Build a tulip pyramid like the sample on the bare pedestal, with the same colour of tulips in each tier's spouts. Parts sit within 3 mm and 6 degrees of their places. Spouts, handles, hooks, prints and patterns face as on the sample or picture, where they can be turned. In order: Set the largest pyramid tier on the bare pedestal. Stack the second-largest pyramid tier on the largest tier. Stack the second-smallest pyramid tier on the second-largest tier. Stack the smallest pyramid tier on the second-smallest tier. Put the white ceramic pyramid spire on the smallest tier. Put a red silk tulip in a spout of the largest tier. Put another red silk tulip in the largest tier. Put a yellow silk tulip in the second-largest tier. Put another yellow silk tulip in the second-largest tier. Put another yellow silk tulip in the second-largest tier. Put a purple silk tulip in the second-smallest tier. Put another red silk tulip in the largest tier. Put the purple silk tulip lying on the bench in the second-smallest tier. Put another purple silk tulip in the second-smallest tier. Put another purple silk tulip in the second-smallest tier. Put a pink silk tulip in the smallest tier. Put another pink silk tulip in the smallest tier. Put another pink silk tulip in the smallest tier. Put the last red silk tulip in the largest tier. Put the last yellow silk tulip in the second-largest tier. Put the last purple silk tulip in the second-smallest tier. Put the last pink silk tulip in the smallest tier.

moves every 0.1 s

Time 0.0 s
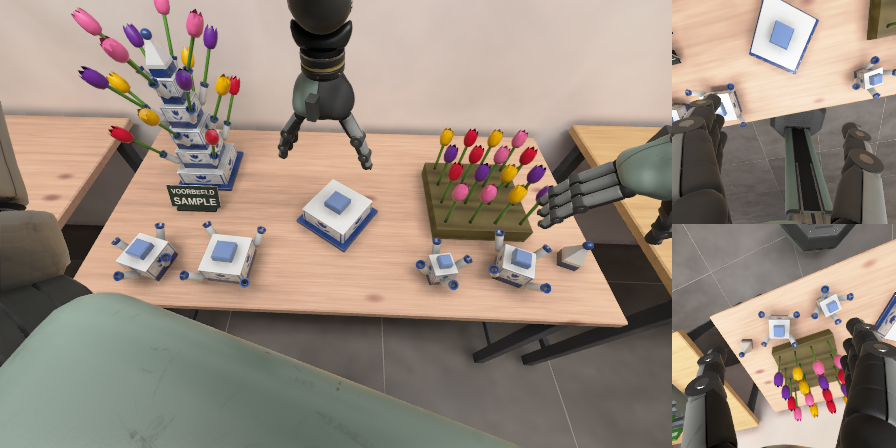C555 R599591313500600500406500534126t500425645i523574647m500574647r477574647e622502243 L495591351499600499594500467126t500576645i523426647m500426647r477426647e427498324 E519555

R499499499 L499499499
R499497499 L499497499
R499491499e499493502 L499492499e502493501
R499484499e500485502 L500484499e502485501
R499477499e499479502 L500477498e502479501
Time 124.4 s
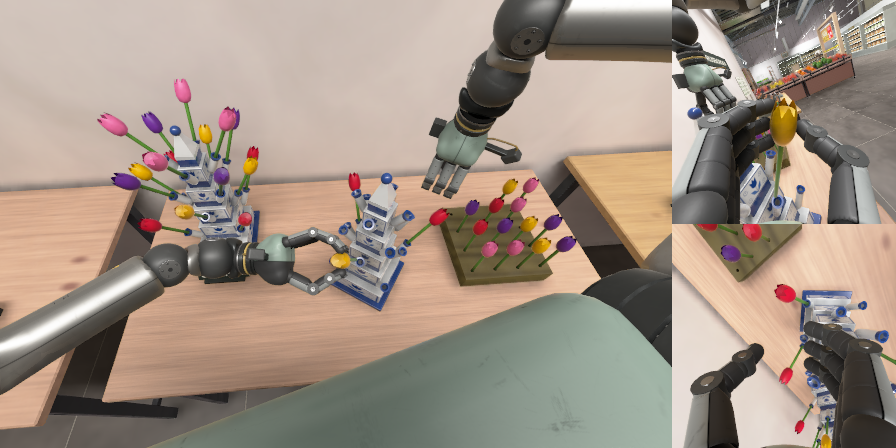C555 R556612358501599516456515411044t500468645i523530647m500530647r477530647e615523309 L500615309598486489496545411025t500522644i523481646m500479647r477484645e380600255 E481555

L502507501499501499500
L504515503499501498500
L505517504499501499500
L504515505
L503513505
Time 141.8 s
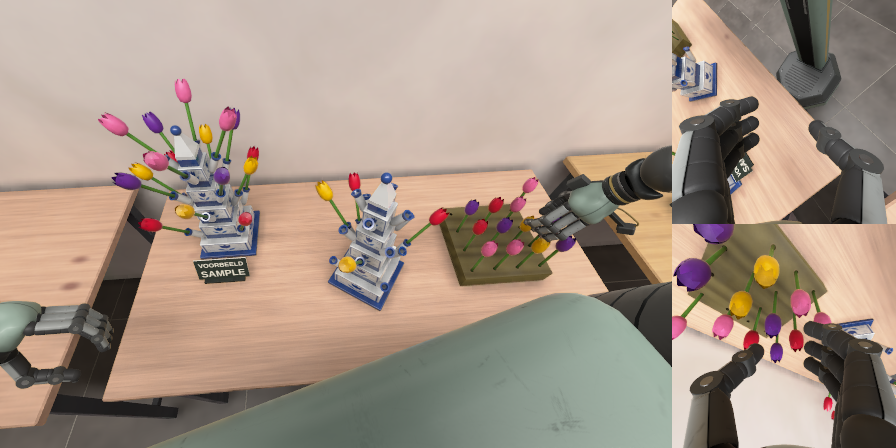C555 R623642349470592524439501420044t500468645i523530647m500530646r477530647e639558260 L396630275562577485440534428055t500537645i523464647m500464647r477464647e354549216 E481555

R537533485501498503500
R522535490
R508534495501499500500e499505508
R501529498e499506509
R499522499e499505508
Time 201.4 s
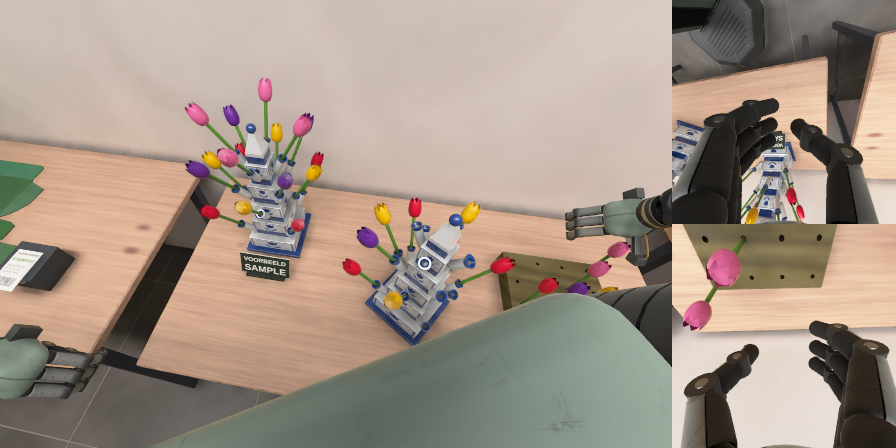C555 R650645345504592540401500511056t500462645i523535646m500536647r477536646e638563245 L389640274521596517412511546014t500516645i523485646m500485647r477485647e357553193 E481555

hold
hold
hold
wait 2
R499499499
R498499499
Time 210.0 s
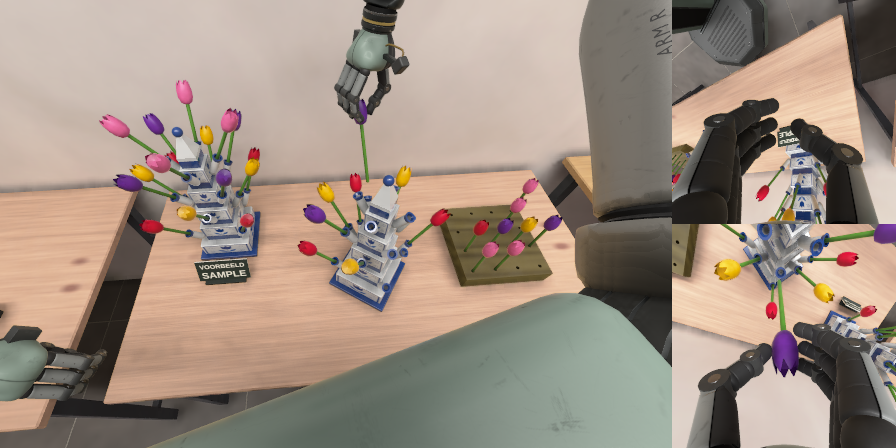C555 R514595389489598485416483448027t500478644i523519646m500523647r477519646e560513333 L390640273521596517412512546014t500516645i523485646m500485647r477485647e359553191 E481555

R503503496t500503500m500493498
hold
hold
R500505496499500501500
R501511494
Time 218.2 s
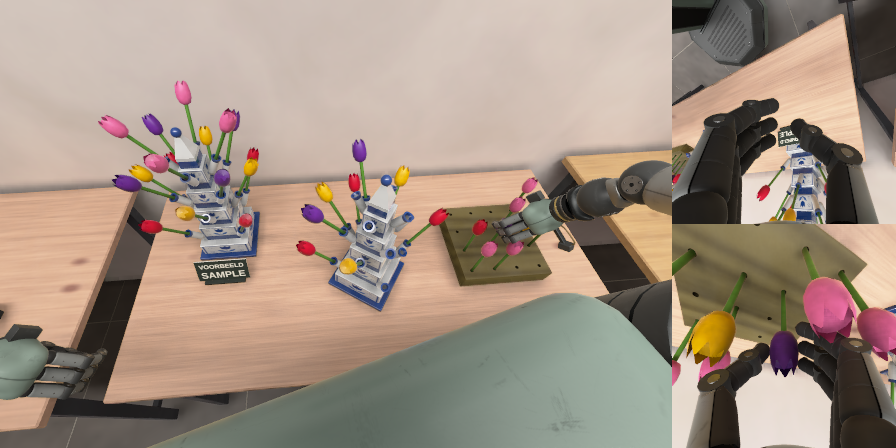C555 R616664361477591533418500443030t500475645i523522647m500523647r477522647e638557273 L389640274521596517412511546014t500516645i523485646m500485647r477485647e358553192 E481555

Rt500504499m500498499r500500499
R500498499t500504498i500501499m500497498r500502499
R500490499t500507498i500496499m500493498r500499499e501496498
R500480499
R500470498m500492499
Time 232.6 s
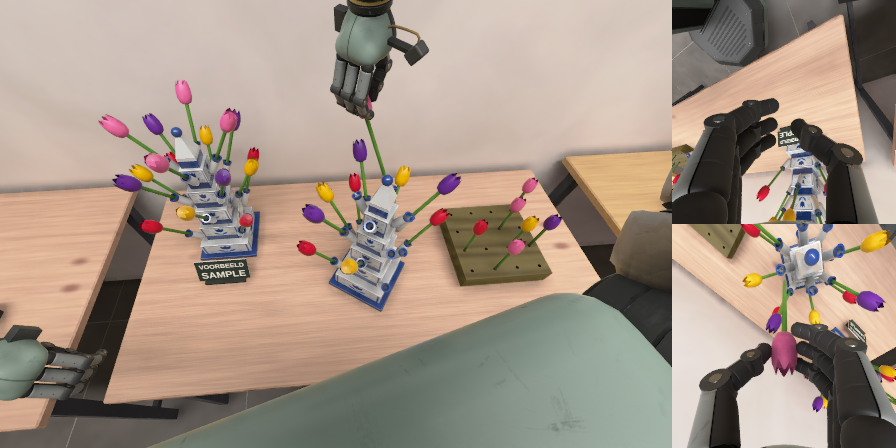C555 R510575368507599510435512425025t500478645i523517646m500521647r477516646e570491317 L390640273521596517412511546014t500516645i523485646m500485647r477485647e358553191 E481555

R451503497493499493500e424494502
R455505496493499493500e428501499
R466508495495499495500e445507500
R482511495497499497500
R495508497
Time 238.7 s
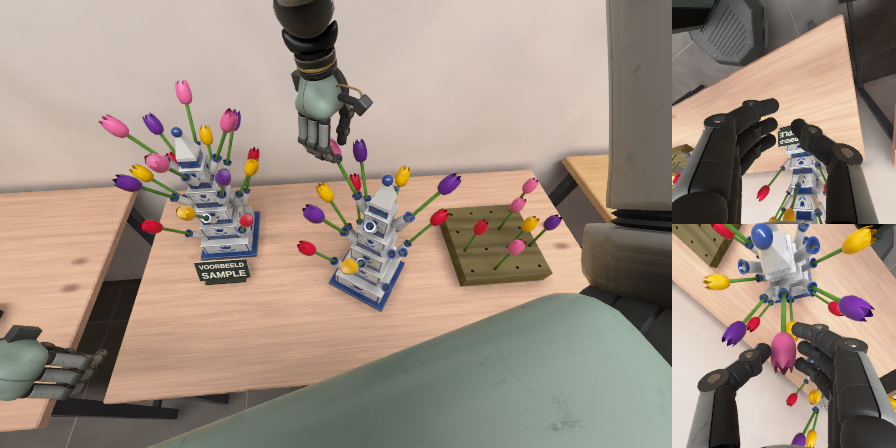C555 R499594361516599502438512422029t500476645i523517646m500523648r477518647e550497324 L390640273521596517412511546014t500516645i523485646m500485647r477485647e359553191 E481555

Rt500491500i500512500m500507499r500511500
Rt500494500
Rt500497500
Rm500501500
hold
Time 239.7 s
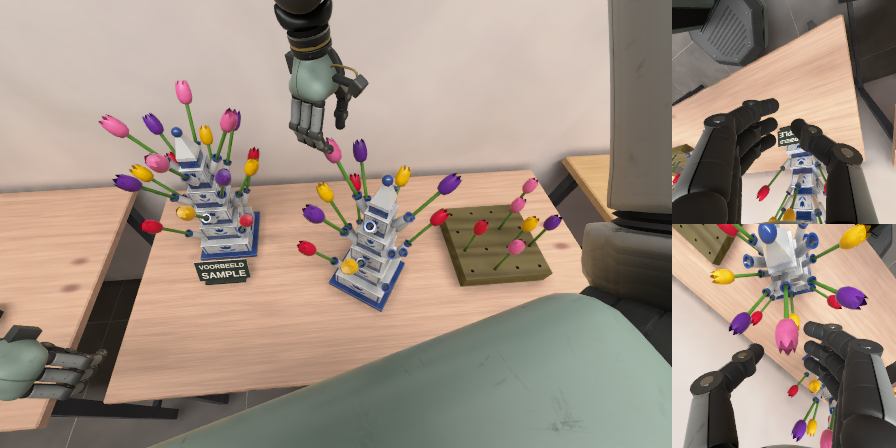C555 R497586364515599503438512423044t500468645i523530646m500530647r477530647e548495322 L390640273521596517412511546014t500516645i523485646m500485647r477485647e359553191 E481555

R523488513502503503500e519495497
R544504514504504504500e541500501
R553514512504504505500e551506503
R553517511503504505500e550510501
R551517510504504504500e550517502
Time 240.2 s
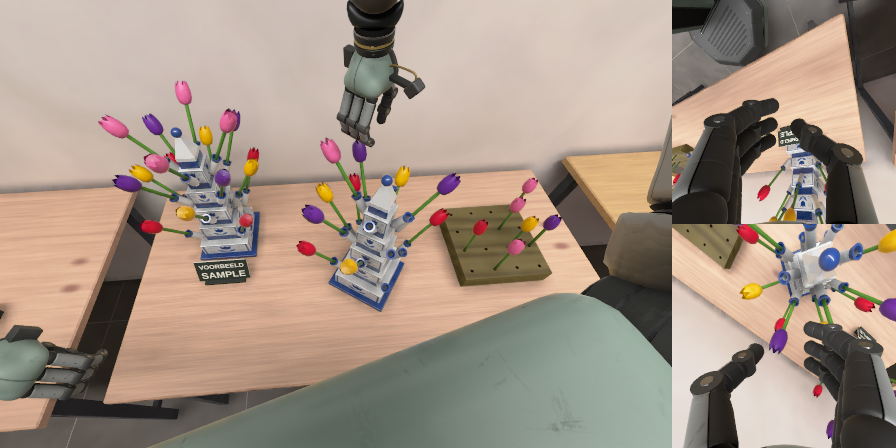C555 R519590371508599508431511428044t500468645i523530646m500530647r477530647e568496321 L390639273521596517412511546014t500516645i523485646m500485647r477485647e358553191 E481555

R549516509504504504500e551523501
R550517510504505504500
R551518510503505504500e549527494
R551518509503504504500e547530492
R552519508504504504500e545530488
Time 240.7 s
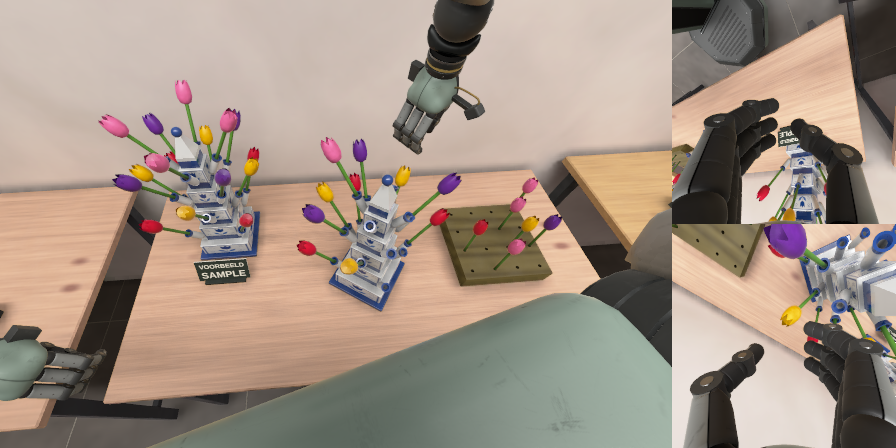C555 R547600376501599514425510435044t500468645i523530646m500530647r477530647e597510318 L390639273521596517412512546014t500516645i523485646m500485647r477485647e358553191 E481555

R551519508504505504500e544534486
R550520507504505504500e541537484
R550521506504504504500e538539481
R549521505504504504500e534537478
R549522504504505504500e530539477
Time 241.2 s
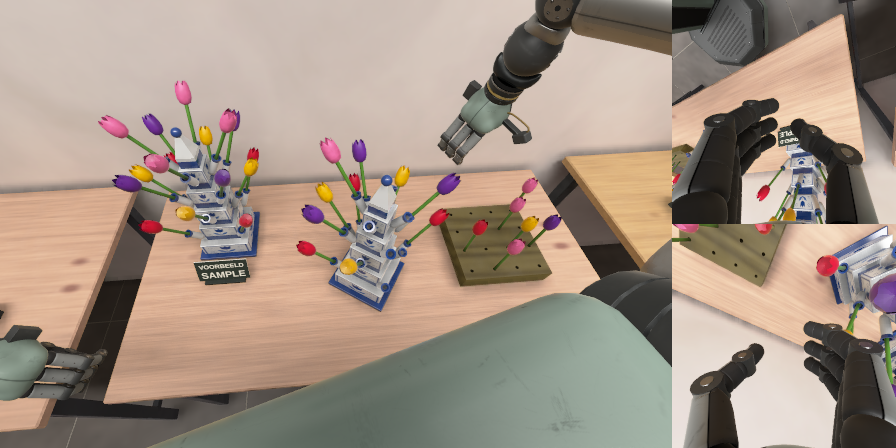C555 R574612380494598521419507442044t500468645i523530646m500530647r477530647e619530308 L390640273521596517412511546014t500516645i523485646m500485647r477485647e358553191 E481555

R549523503504505504500e526539476
R548524501504504503500e523535474
R548525500504504503500
R547526498504505504500
R546526497504505504500
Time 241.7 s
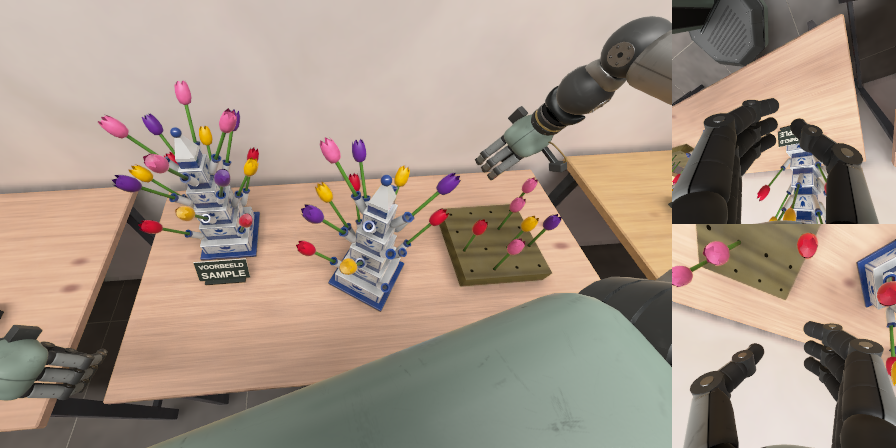C555 R600627380489595528414505449044t500468645i523530646m500530647r477530647e631548293 L390640273521596517412511546014t500516645i523485646m500485647r477485647e358553191 E481555

R546528496504504504500
R545528496504504504500
R545529495504505504500
R543531495504505504500
R538535496503504503500e502500494
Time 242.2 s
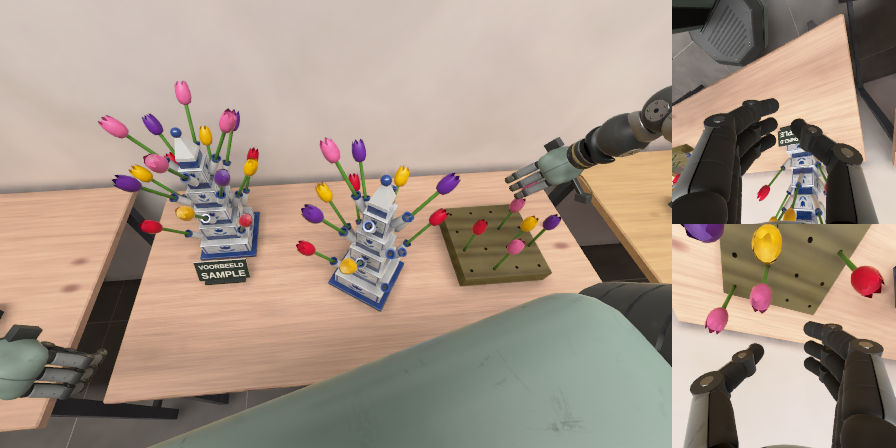C555 R622642379484592535410501456044t500468645i523530646m500530647r477530647e635556282 L389639274521596517412511546014t500516645i523485646m500485647r477485647e358553192 E481555

R532537497503503503500e500496504
R520537497e498496510
R507533499e495498514
R500529498
R499522498
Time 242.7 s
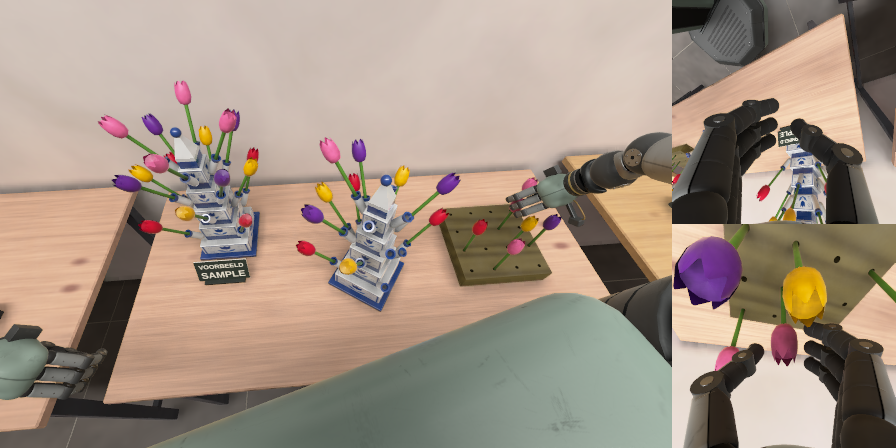C555 R631661378483591537409500458044t500468645i523530646m500530647r477530647e634554287 L389639274521596517412511546014t500516645i523485646m500485647r477485647e358553192 E481555

R499511498
hold
hold
hold
hold
hold
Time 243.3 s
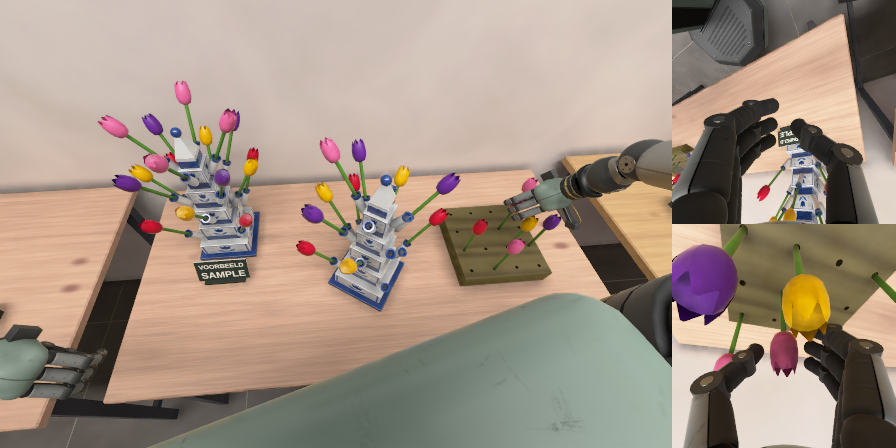C555 R631664378483591537409500458044t500468645i523530646m500530647r477530647e633555288 L389639274521596517412511546014t500516645i523485646m500485647r477485647e358553192 E481555

R499499500
R498499499
R498499499
hold
hold
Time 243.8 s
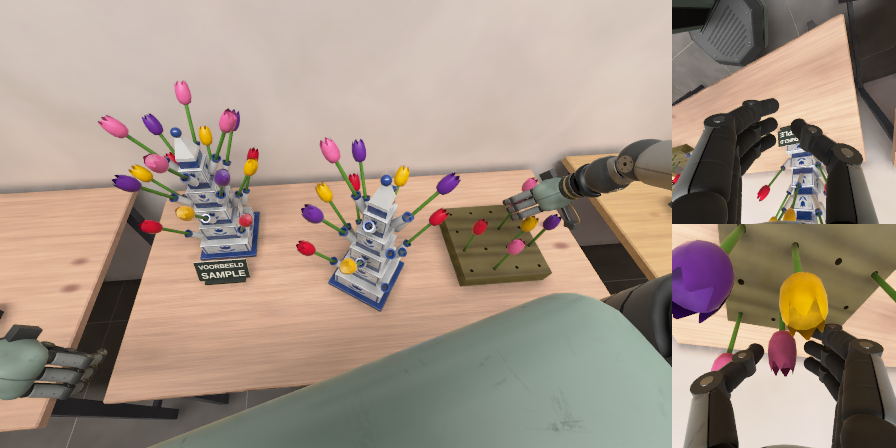C555 R631664378483591537409500458044t500468645i523530646m500530647r477530647e633555289 L389639274521596517412511546014t500516645i523485646m500485647r477485647e358553192 E481555

R501497498t500501500m500499500r500499500
R503496498t500505500i500497501m500496500r500495500
R502497498t500508500i500493501m500492500r500492500
Rt500511500i500490500m500490500r500490500
Rt500511500i500489500m500489500r500489500
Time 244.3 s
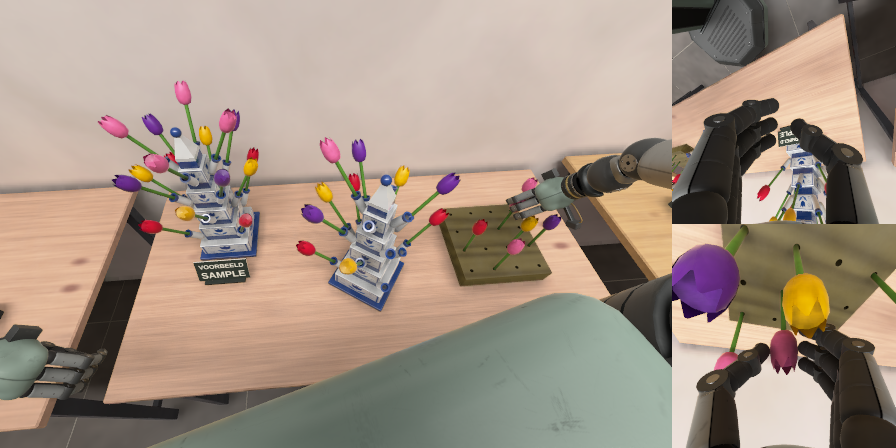C555 R631663378483591537409500458028t500476645i523522647m500522647r477521647e633555288 L389639274521596517412511546014t500516645i523485646m500485647r477485647e358553192 E481555

R500498499t500506500i500494500m500495500r500494500
R500491499t500500499i500495500m500500499r500495500
R500481499t500504498i500500499m500496498r500499499
R500471498t500507498i500499499m500495498r500499499
R497465498t500506498i500501499m500496499
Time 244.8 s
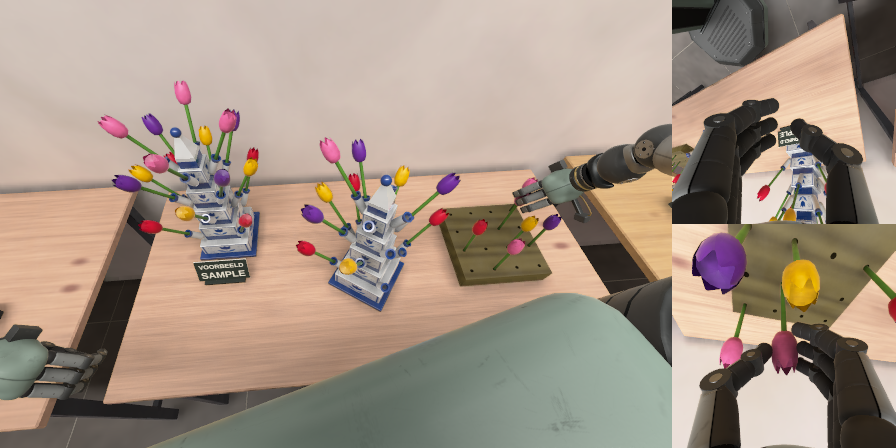C555 R631656378483591538409500459026t500478645i523517646m500521647r477517647e635554284 L389639273521596517412511546014t500516645i523485646m500485647r477485647e358553192 E481555

R489460499498500501500
R479458500496499502500i500501500m500495499r500498499
R470458502496498503500t500505499i500499500
R465462502495498503500m500494499r500497499
R462463501494498504500
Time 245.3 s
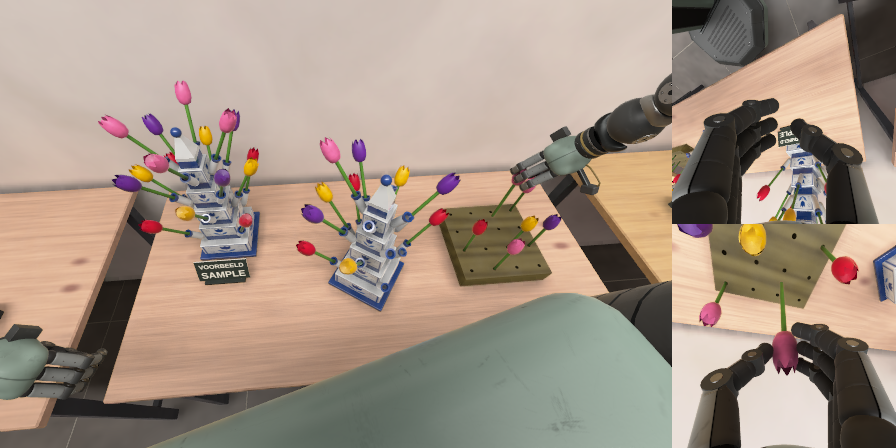C555 R617633378478593531410493457024t500479645i523517646m500521647r477517646e635553282 L389640274521596517412511546014t500516645i523485646m500485647r477485647e358553192 E481555

R460465501494497504500
R460466501494497504500
R459466501493498504500
R459466501493498504500
R460467501494497504500m500495499r500499500
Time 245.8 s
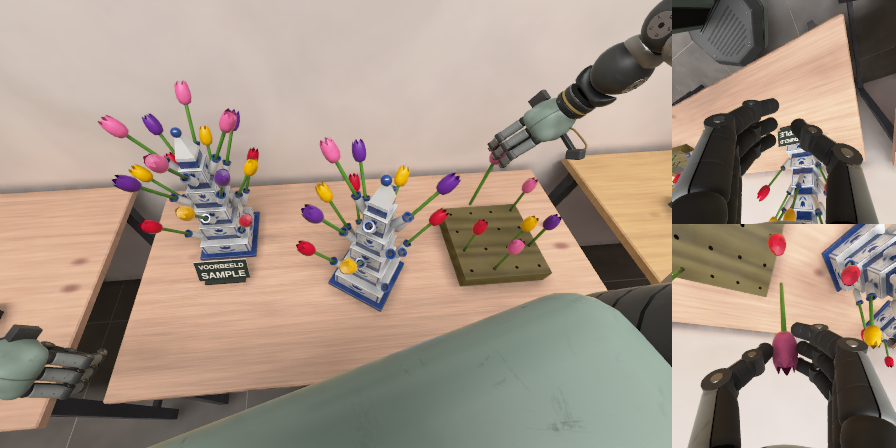C555 R595615379470593519413481454024t500479645i523517646m500521647r477517646e631548293 L390640273521596517412511546014t500516645i523485646m500485647r477485647e358553192 E481555

R462468501494497504500t500504499i500501501m500496499
R465471501495498504500e486486521
R465471501495498504500i500501500e485478520
R462468501494498504500e483471520
R460466501494498504500e480470521
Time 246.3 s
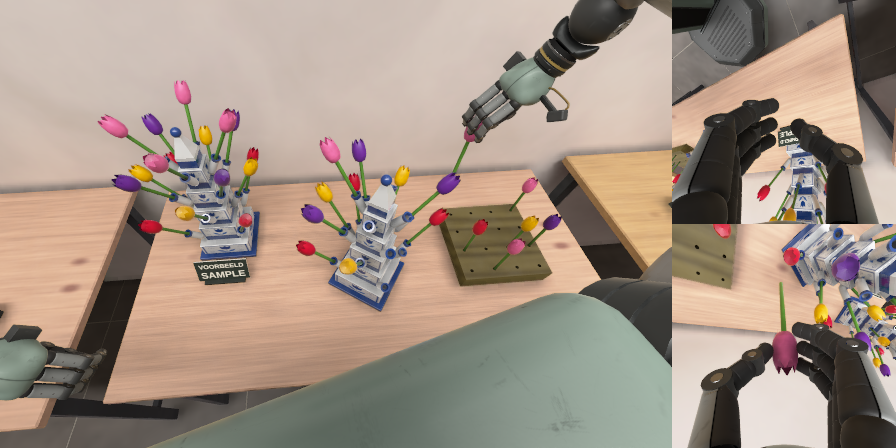C555 R577599380463593509416471453024t500479645i523518646m500521647r477518647e624538304 L390639273521596517412511546014t500516645i523485646m500485647r477485647e358553191 E481555

R460467500494497504500e478470520
R460467500494497504500e475471521
R460467501494498504500e473469518
R460470500494498504500e472466514
R462473498494498504500e473469511
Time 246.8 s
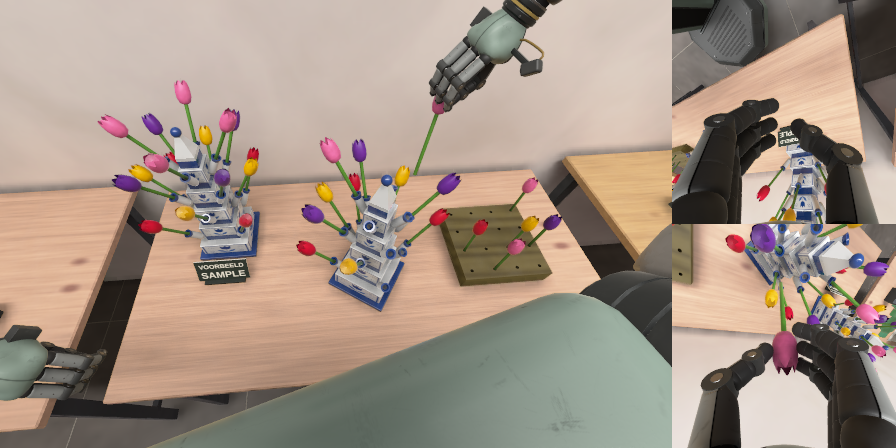C555 R553580381456590496421459454024t500479645i523518646m500521647r477518647e611521313 L390639273521596517412511546014t500516645i523485646m500485647r477485647e358553191 E481555

R469482496496498503500e480482509
R478494494497499502500e490495506
R489500495498499502500
R497500497
hold
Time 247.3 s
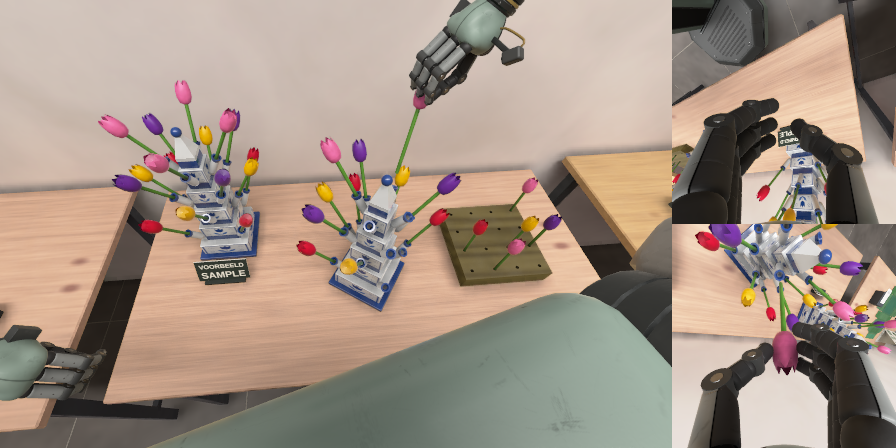C555 R544578380454588491423455454024t500479645i523518646m500521647r477518647e606517316 L390639273521596517412511546014t500516645i523485646m500485647r477485647e358553191 E481555

hold
hold
hold
hold
R501500498
hold
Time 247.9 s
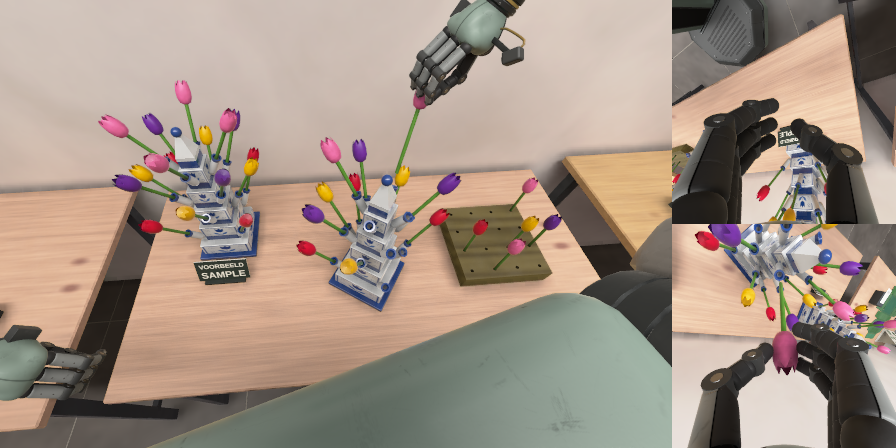C555 R544578380454588491423455454024t500479645i523518646m500521647r477518647e606517315 L390639273521596517412511546014t500516645i523485646m500485647r477485647e358553191 E481555

hold
R501500499
R501505496
R501510494500501501500
R501511493
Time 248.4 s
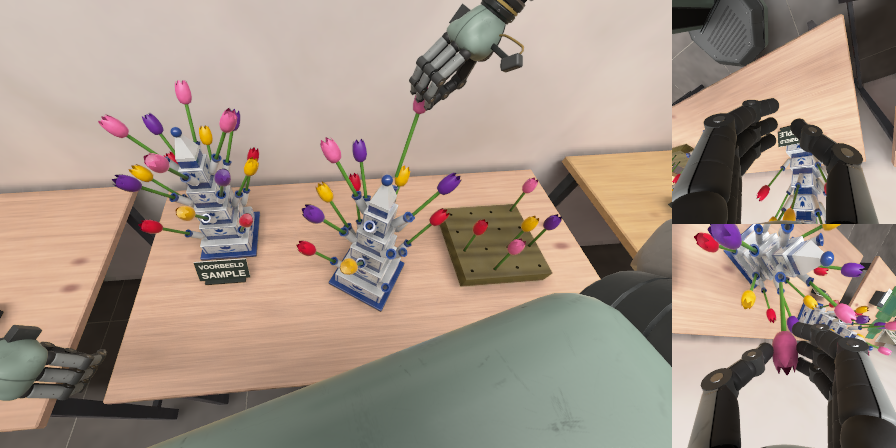C555 R544580378453588491423455455024t500479645i523518646m500521647r477518647e608519315 L390639273521596517412511546014t500516645i523485646m500485647r477485647e358553191 E481555

R501510493
R499509494
R498507495
R498506495
R499505495
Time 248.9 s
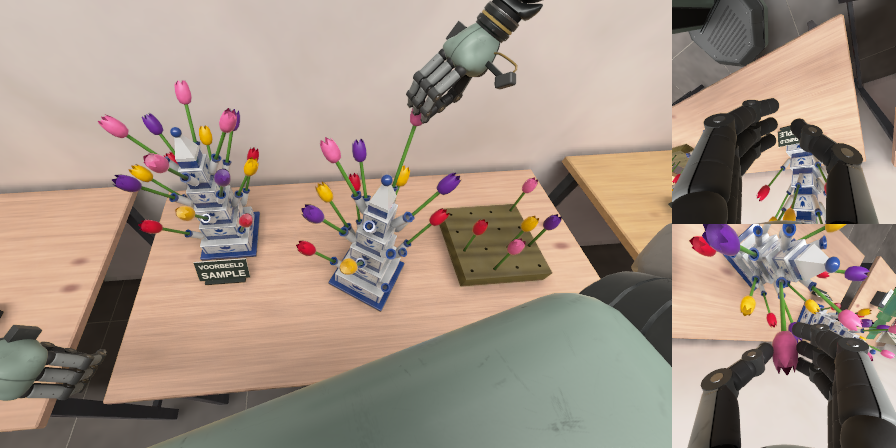C555 R544585376453588491423454455024t500479645i523518646m500521647r477518647e611522314 L390639273521596517412511546014t500516645i523485646m500485647r477485647e358553191 E481555

R500503497
R500501498
hold
hold
R499504496500500501500
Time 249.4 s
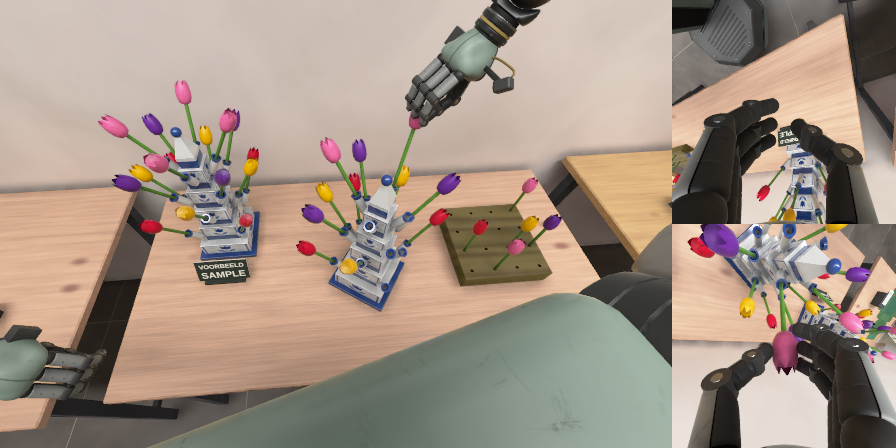C555 R543586375453588491423454455024t500479645i523518646m500521647r477518647e612523314 L390639273521596517412511546014t500516645i523485646m500485647r477485647e358553191 E481555

R497510493
R497513492
R497512492
R497511493
R497507494499499500500
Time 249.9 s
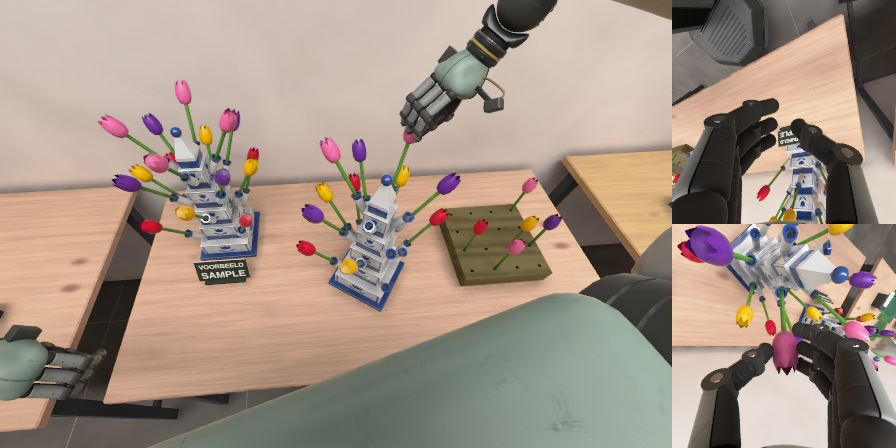C555 R541593372452587491424454455024t500479645i523518646m500521647r477518647e614527313 L390639273521596517412511546014t500516645i523485646m500485647r477485647e358553191 E481555

R498503496
R500501498
R501500499
hold
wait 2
Rt500502499m500497499r500499500
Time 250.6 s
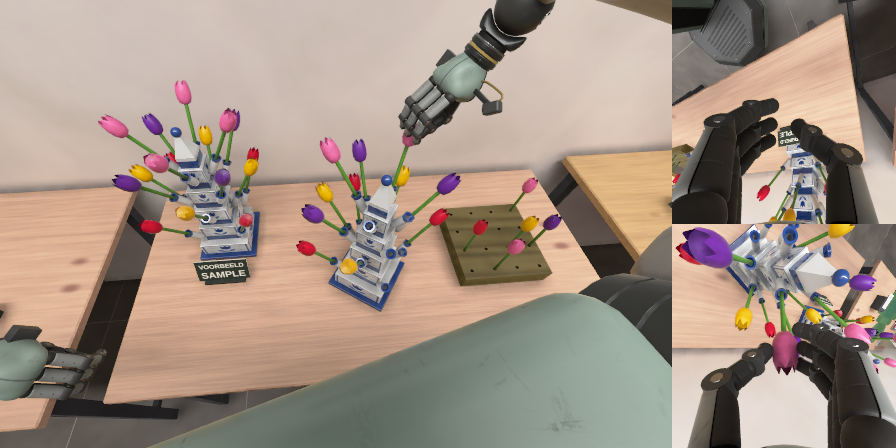C555 R541594372452587490424453455024t500479645i523518646m500521647r477518647e614527313 L390639273521596517412511546014t500516645i523485646m500485647r477485647e358553191 E481555

Rt500501500m500499500r500499500
Rt500499500i500501500m500501500r500501500
Rt500499500
Rt500499500i500502500m500501500r500502500
Rt500498500i500502500m500501500r500502500
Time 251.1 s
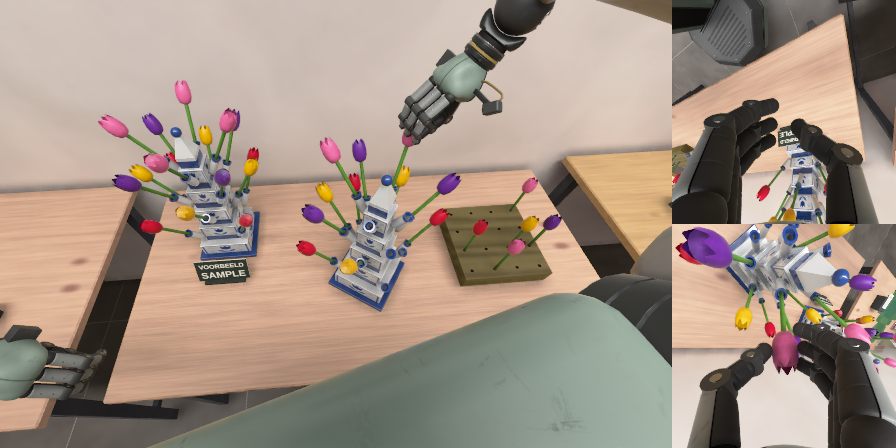C555 R541594372452587490424453455027t500478645i523519646m500523647r477519647e614527313 L390639273521596517412511546014t500516645i523485646m500485647r477485647e358553191 E481555

Rt500495500i500505500m500505500r500505500
Rt500492500i500509501m500507500r500509500
Rt500492499i500509500m500507499r500509499
Rm500504499
Rr500503500
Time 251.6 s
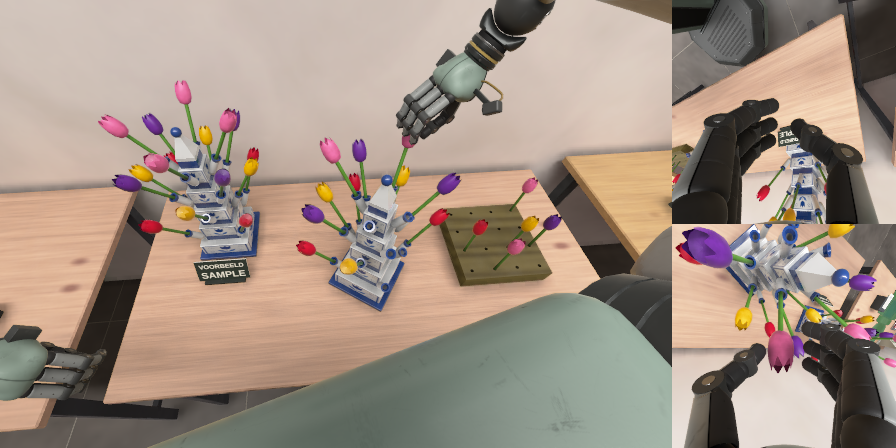C555 R541594372452587490424453455043t500470645i523528646m500530647r477528646e614527313 L390639273521596517412511546014t500516645i523485646m500485647r477485647e358553191 E481555

Ri500502500
hold
hold
R503491503
R506482508
R513477512501501500500
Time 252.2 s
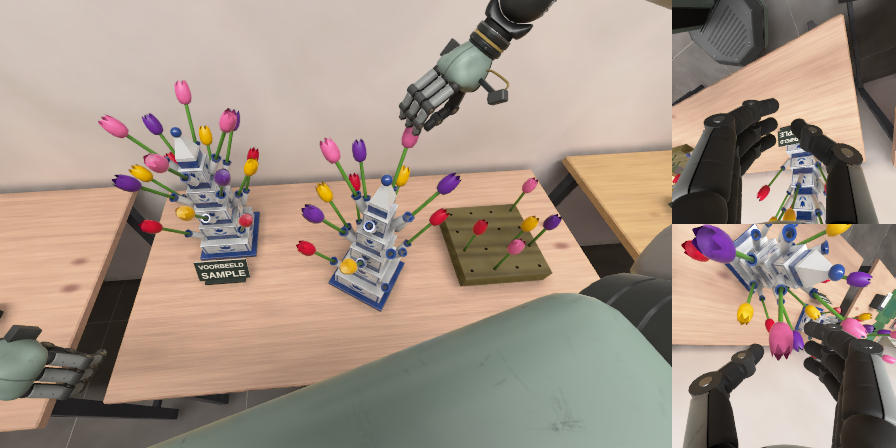C555 R543589374452587490424453455045t500468645i523530646m500530647r477530647e613526313 L390639273521596517412511546014t500516645i523485646m500485647r477485647e358553191 E481555

R521478516502501499500e492484501
R534494514504501498500
R544513511505502496500
R548525509506502496500
R548528508506502496500
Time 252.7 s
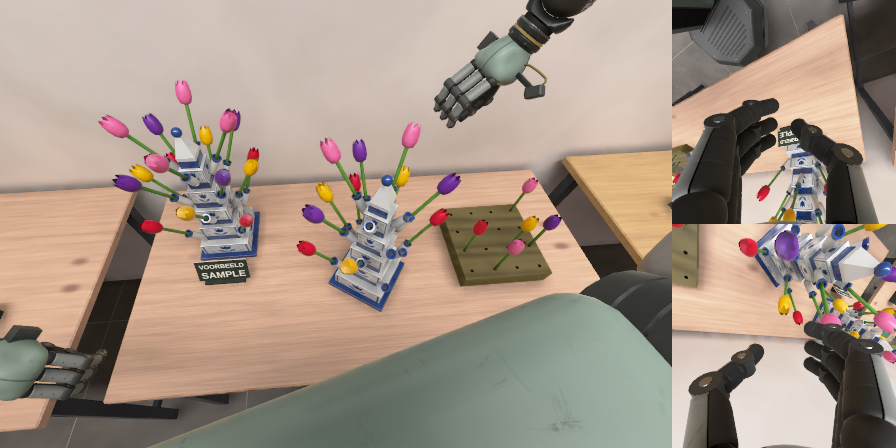C555 R564593382456590499421461453045t500468645i523530646m500530647r477530647e615526310 L390640273521596517412511546014t500516645i523485646m500485647r477485647e358553191 E481555

R547529507506503496500
R546529507506503495500
R545528507506502495500
R546528507507502496500
R546528507507503496500
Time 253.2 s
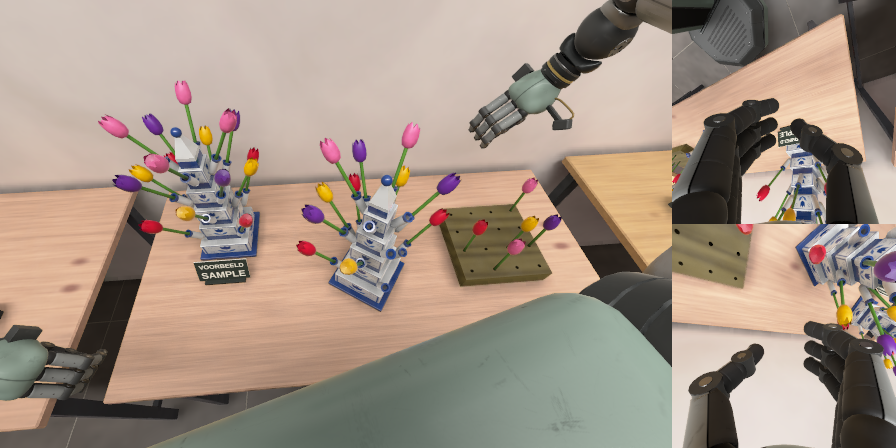C555 R589609386463592511416472453045t500468645i523530646m500530647r477530647e623535304 L390640273521596517412511546014t500516645i523485646m500485647r477485647e358553191 E481555

R547529506506503495500e509520492
R547528507506503495500e507519494
R546529507506503496500e507517494
R546528507507502496500e505515495
R545528506506502495500e503513498
